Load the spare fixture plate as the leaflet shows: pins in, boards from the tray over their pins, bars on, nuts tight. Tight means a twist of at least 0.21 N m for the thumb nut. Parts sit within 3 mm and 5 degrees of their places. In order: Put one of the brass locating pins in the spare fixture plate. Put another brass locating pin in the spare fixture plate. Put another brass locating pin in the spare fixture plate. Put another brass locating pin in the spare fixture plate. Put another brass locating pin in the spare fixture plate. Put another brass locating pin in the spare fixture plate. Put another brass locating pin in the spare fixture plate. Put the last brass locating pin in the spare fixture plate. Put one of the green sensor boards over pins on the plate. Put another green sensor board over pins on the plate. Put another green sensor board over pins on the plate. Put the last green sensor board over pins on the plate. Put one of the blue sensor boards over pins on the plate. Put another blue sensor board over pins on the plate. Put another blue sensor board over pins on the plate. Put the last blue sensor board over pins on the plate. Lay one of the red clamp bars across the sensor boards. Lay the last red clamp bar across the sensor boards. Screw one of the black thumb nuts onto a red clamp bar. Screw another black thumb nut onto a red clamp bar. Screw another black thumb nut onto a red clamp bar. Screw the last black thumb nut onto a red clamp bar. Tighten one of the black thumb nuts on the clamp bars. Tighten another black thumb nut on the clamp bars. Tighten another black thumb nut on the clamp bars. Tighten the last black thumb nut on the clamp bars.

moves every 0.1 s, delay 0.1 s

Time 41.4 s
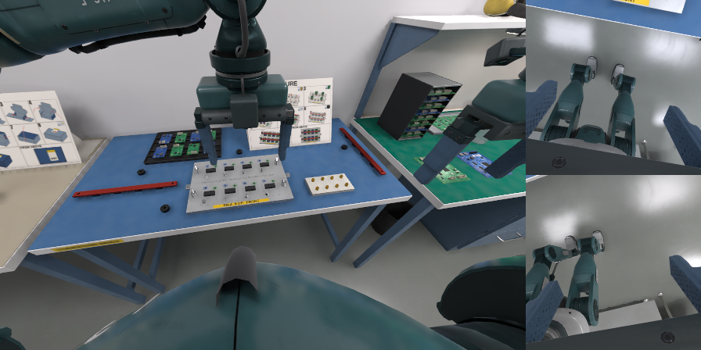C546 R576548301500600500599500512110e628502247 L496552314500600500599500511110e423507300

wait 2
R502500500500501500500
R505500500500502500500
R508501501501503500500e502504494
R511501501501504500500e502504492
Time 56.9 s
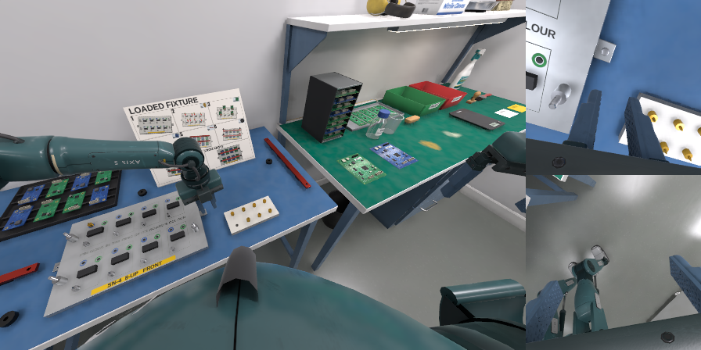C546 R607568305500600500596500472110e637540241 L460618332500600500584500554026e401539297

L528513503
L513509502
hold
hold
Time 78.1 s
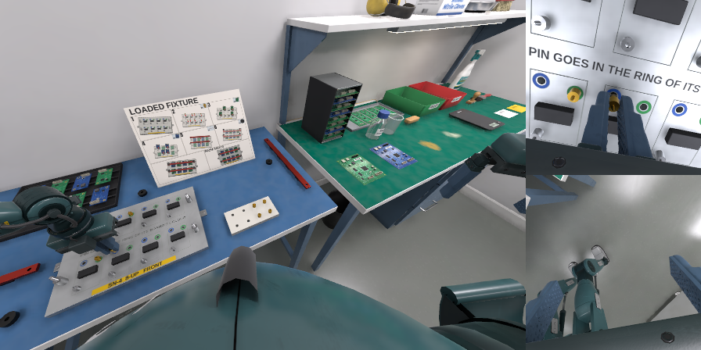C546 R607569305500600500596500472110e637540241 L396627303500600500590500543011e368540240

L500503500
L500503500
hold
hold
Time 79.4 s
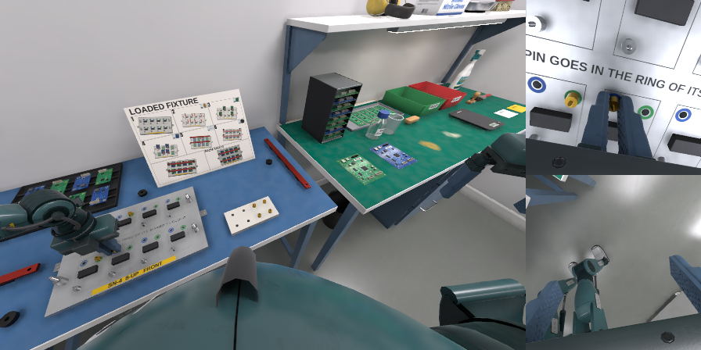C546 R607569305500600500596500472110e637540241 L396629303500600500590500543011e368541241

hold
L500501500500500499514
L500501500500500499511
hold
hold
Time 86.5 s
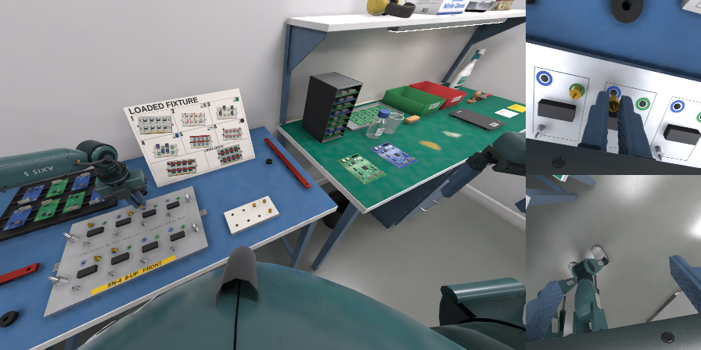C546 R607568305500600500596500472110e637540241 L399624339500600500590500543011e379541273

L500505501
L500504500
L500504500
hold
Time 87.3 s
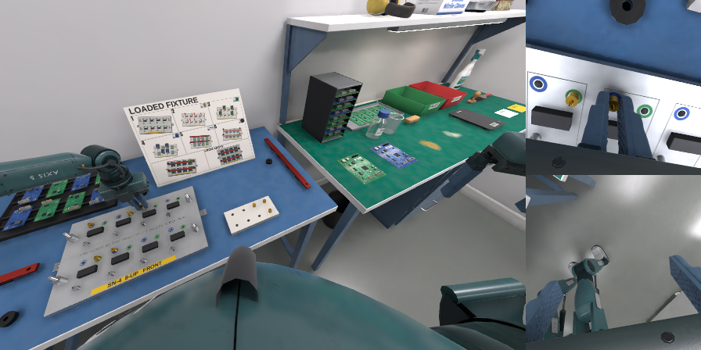C546 R607568305500600500596500472110e637540241 L399627340500600501590500543011e379542273

L500504500
L500502500
hold
L500501500500500500514
L500501500500500500511
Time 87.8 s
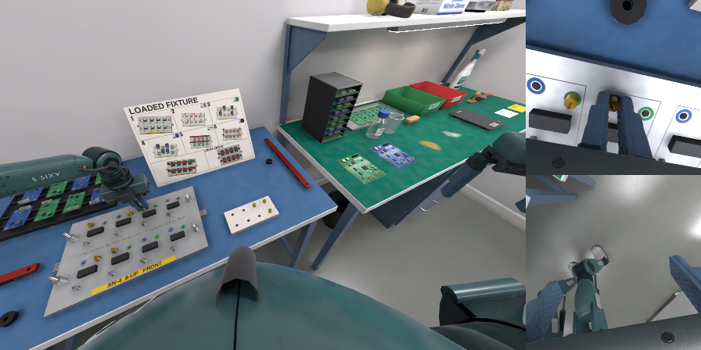C546 R607568305500600500596500472110e637540241 L399629340500600501590500543011e379542273

hold
hold
L500498500
L500490500
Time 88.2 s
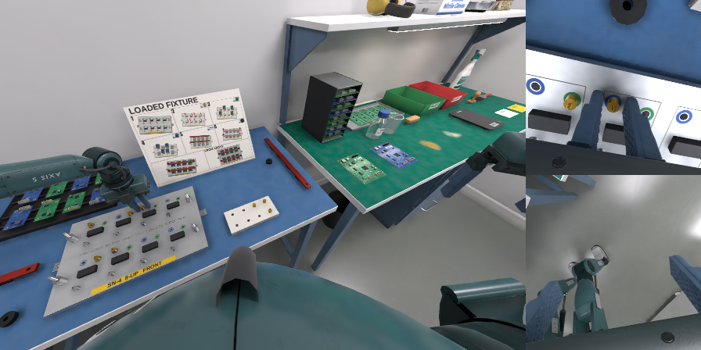C546 R607568305500600500596500472110e637540241 L399629340500600501590500543022e379543273

L503481501500500500504
L518477501
L535478501
L549483502
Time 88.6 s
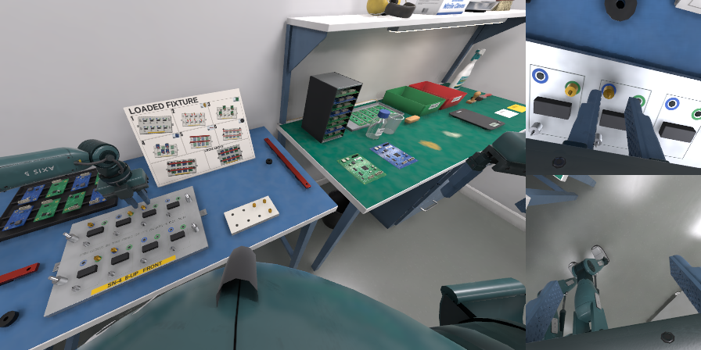C546 R607568305500600500596500472110e637540241 L403622340500600501590500543026e379540273

L558489502e516492522
L562493501
L562495501
L563498502
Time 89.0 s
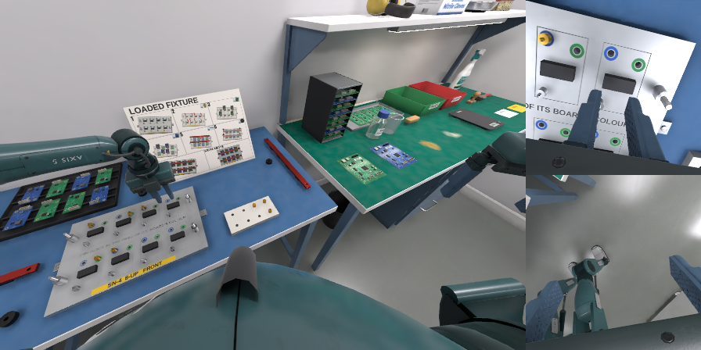C546 R607569305500600500596500472110e637540241 L427617340499600501590500543026e385537282

L562499502
L561500502e535500529
L562501502499500499500e541500529
L562503502
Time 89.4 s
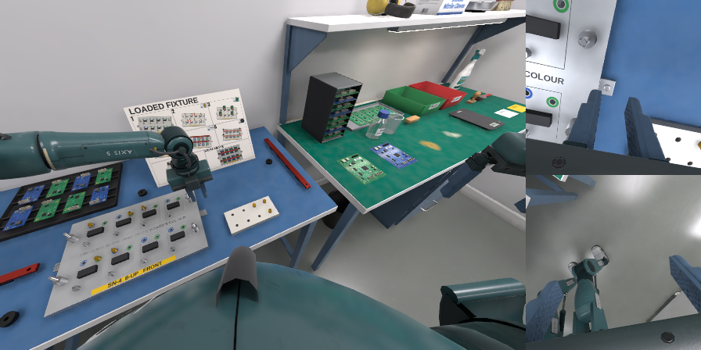C546 R607569305500600500596500472110e637540241 L451616341499600501590500543026e399538295

L562504501
L561506501
L557509501
L543513501
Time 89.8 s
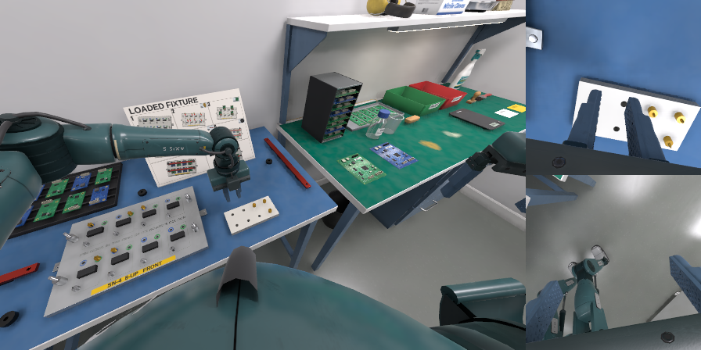C546 R607568305500600500596500472110e637540241 L482618342500600500590500544026e419540306

L527514501
L512510501
hold
hold
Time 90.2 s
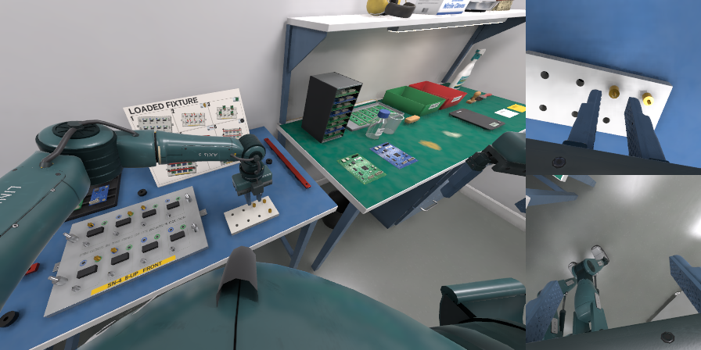C546 R607568305500600500596500472110e637540241 L495623342500600500590500544026e431544309

hold
L500503500
L500508500
L500513500
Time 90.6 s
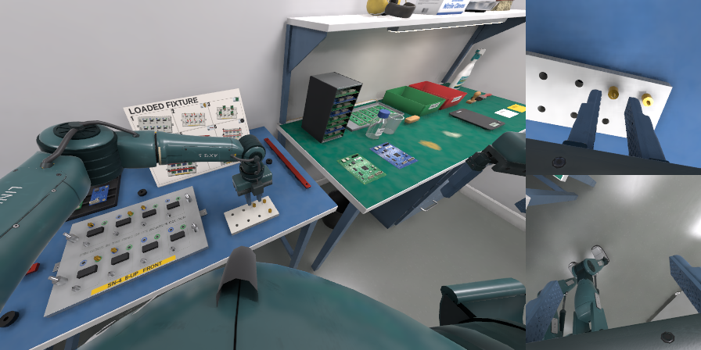C546 R607568305500600500596500472110e637540241 L495623343500600500590500544026e431545309

L500514501
L500511501
L500506500500500500474
L499502500
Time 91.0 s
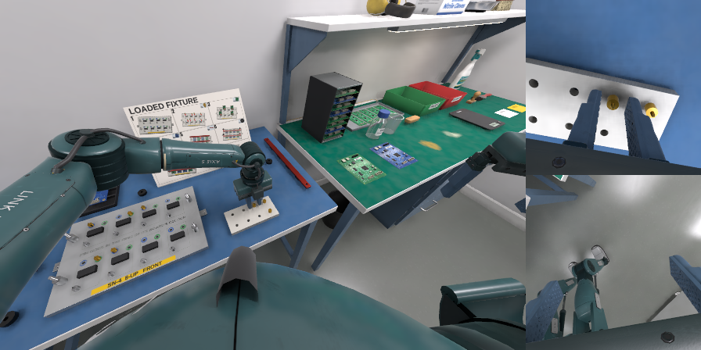C546 R607568305500600500596500472110e637540241 L495629343500600500590500543026e433548309

hold
hold
hold
hold
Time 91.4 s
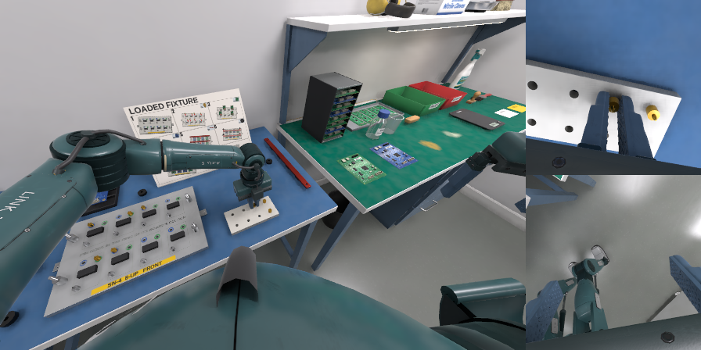C546 R607568305500600500596500472110e637540241 L495629343500600500590500543011e432548309

L500498500
L497490499
L491482497
L472479489
L455481483
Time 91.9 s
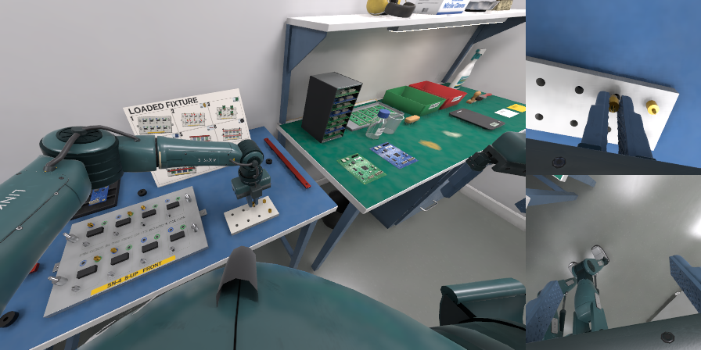C546 R607569305500600500596500472110e637540241 L493625342500600500590500544011e430546309

L445485480
L442488478e445484476
L440491477e446485469
L440493477
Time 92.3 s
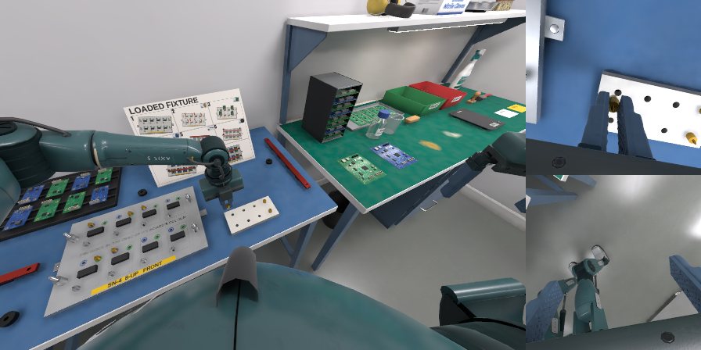C546 R607569305500600500596500472110e637540241 L471618334501600501590499544011e407539301

L439495477
L439497478
L439500477
L440501477
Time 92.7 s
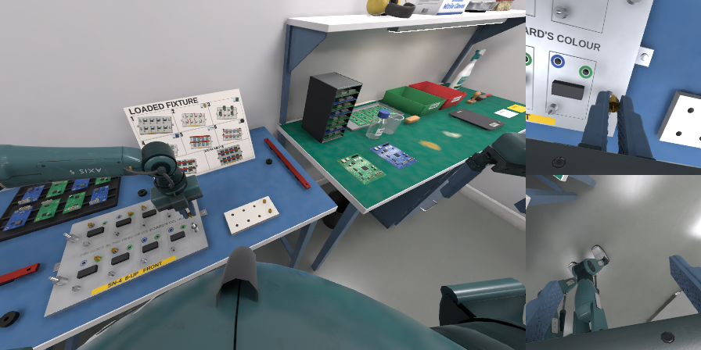C546 R607569305500600500596500472110e637540241 L445616324501600500590499544011e386536283

L441506477e471502448
L445512479e478503453
L461518485e488505470
L477521492
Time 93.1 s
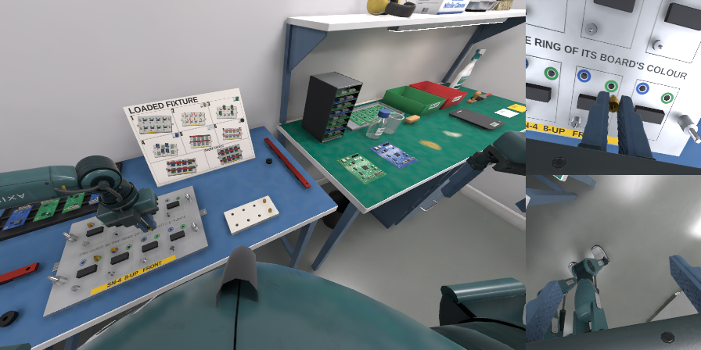C546 R607568305500600500596500472110e637540241 L419618314501600500590499543011e373536260

L490514497
hold
L500500500
hold
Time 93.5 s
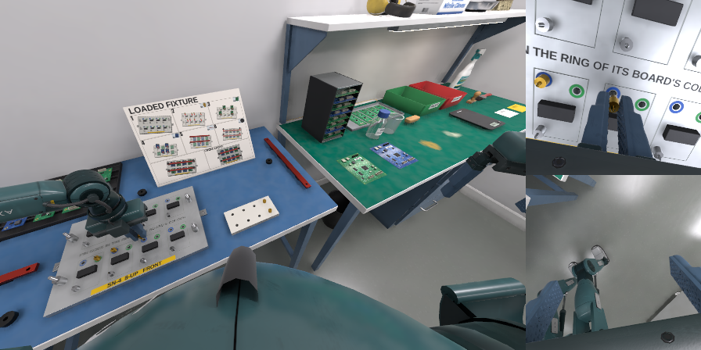C546 R607568305500600500596500472110e637540241 L413624312500600500590500543011e371538256

L500501500
L500503500
L500505500
L500506500
L500505500
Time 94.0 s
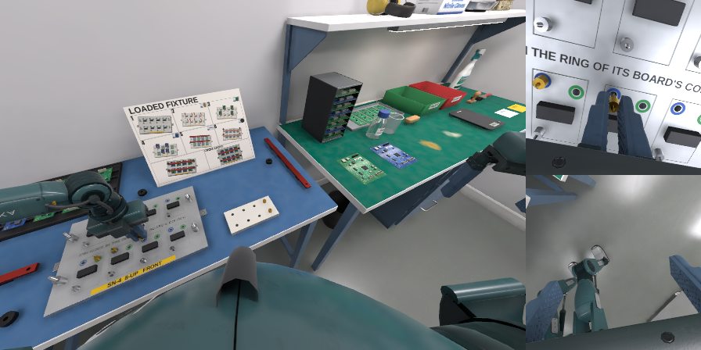C546 R607568305500600500596500472110e637540241 L413625312500600500590500544011e371539257

L500504500
L500504500
hold
hold
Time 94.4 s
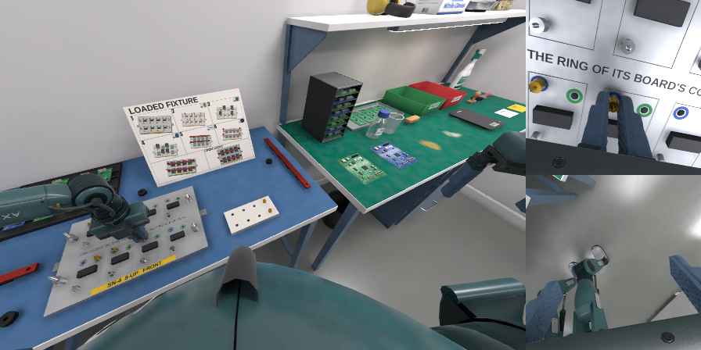C546 R607568305500600500596500472110e637540241 L413627312500600500590500544011e372539258

hold
L500502500
L500504500
L500504500
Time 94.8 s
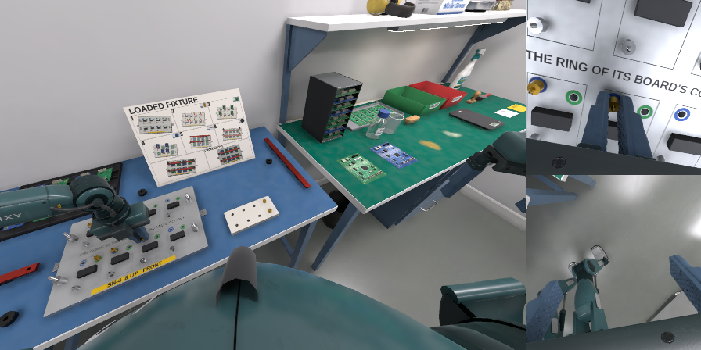C546 R607568305500600500596500472110e637540241 L413628312500600500590500544011e372539258

L500502500
L500501500
L500501500500500500514
L500501500500500500511
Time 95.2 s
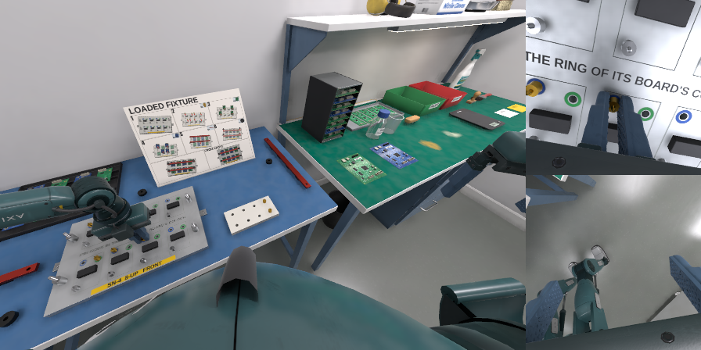C546 R607568305500600500596500472110e637540241 L413629312500600500590500543011e372540258

hold
hold
L500498500
L500490500
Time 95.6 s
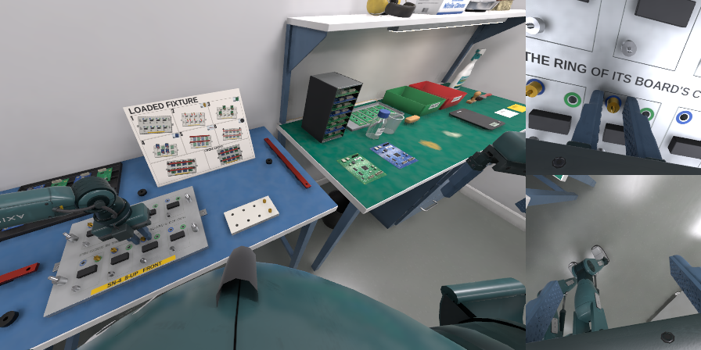C546 R607568305500600500596500472110e637540241 L413629312500600500590500543022e372540258

L503480501500500500504
L519476505
L537477510
L552482514e518491541
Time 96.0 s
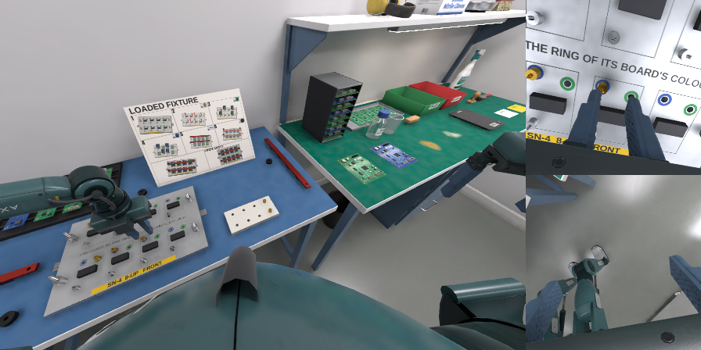C546 R607568305500600500596500472110e637540241 L419621313500600500590500543026e372538259

L559488516e525491549
L562493516
L562495516
L561496516
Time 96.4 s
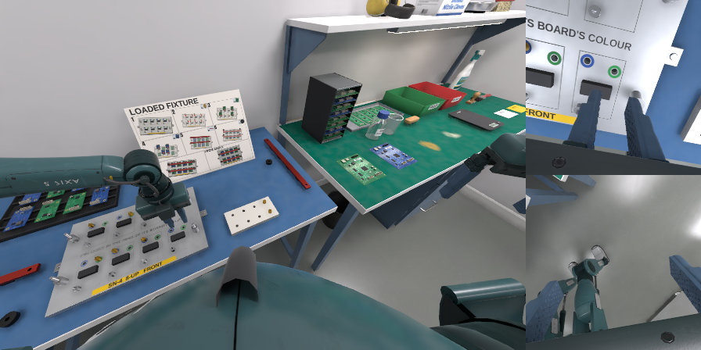C546 R607569305500600500596500472110e637540241 L444617320500600500590500544026e383536279

L562498516e546500542
L562500516
L562500517
L562502516
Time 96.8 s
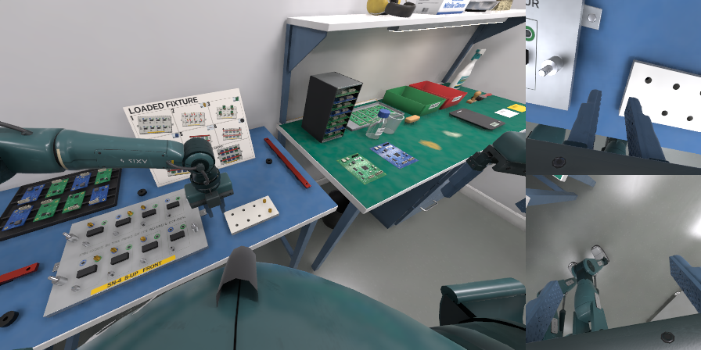C546 R607568305500600500596500472110e637540241 L471615327500600500590500544026e403536298

L561505516
L561508516
L558510515
L542514511
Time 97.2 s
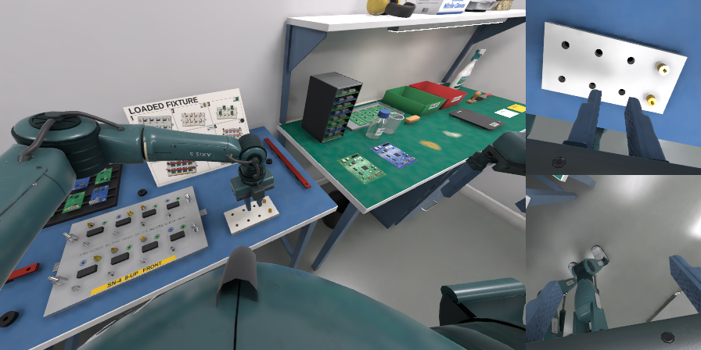C546 R607568305500600500596500472110e637540241 L496617333500600500590500544026e428540309

L525516507
L511512505
hold
hold
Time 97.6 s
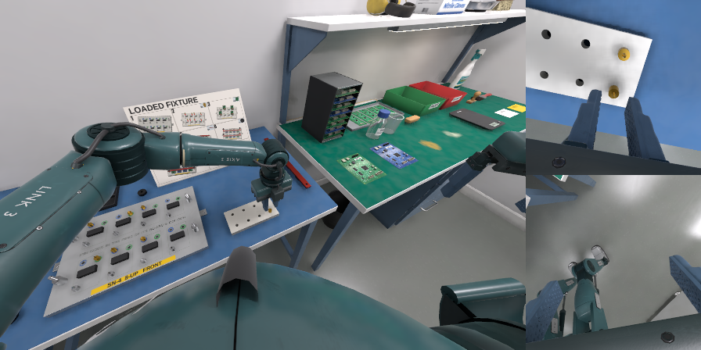C546 R607568305500600500596500472110e637540241 L509623337500600500590500544026e442546310

hold
hold
L500503500
L500508500
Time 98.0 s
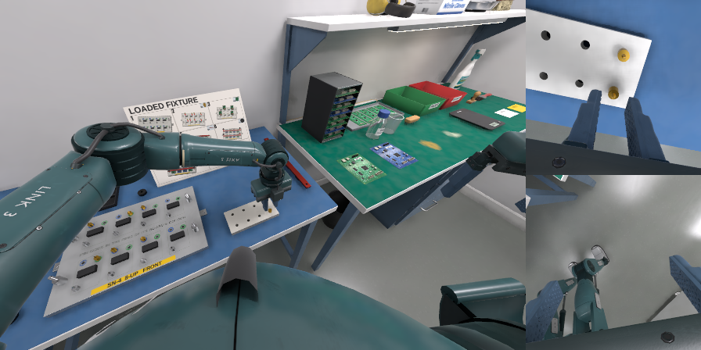C546 R607568305500600500596500472110e637540241 L509623337500600500590500543026e442546310

L500513500
L500514500
L500511500
L500506500501499500474
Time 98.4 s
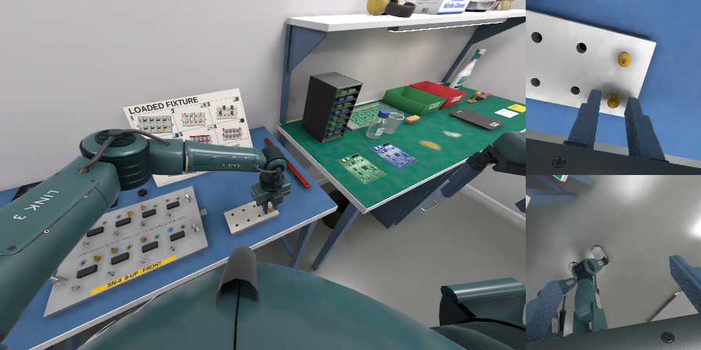C546 R607568305500600500596500472110e637540241 L509628337500600500590500543026e442548310

hold
L499501500500500500500
hold
L499499500
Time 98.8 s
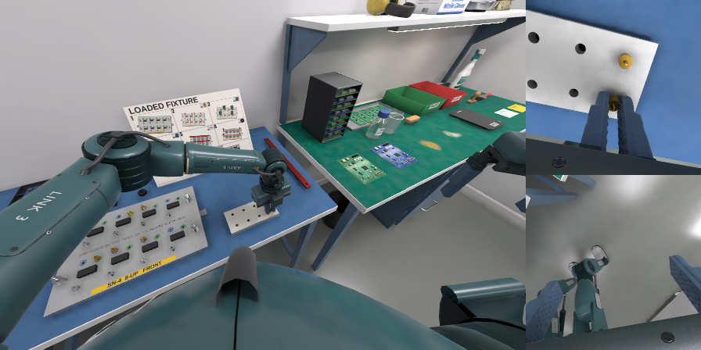C546 R607568305500600500596500472110e637540241 L509629337500600501590499544011e443549310

L498491500
L494482501
L477476504
L461475506e465479498
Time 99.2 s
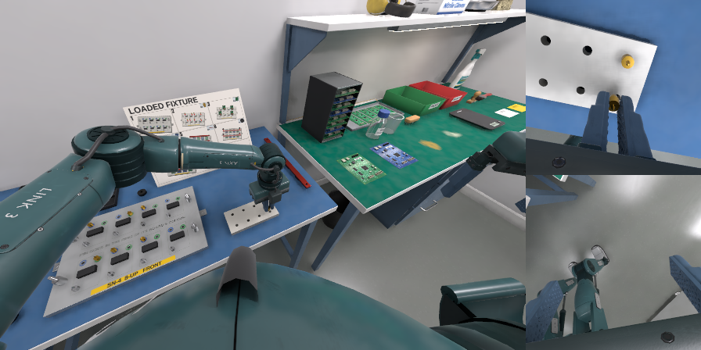C546 R607568305500600500596500472110e637540241 L506624337500600501590500544011e441547310

L451477508
L446481509
L444483509
L444485509
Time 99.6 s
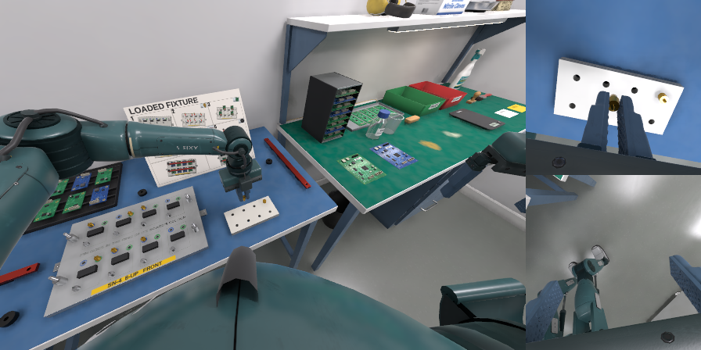C546 R607569305500600500596500472110e637540241 L484615341500600501590499544011e422539307

L443487509
L443490509
L442493510
L441496510
